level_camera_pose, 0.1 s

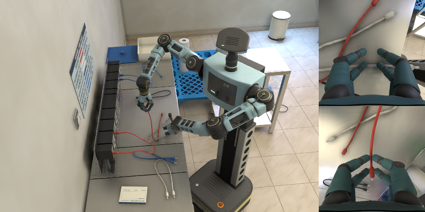R -163 1327 1465, 0 100 0, -88 0 -47, 3, tips 18 -11 130, 19 8 130, -19 12 130, -19 -13 130. L -4 1427 1354, -21 82 53, 93 0 36, 21, tips 19 19 131, 19 -19 131, -19 -19 131, -19 19 131. Base. Camera 2325, -4 67 75, 100 6 0
R459832616500600500412500453003t500500500i500500500m500500500r500500500 L499857588479582553593500536021t500500500i500500500m500500500r500500500 B500500500

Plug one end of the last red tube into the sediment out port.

R458814607499600501436500423000t500510496i500484492m500485493r500517492 L499857589479582554593500536022t500500501i500499500m500501500r500501501
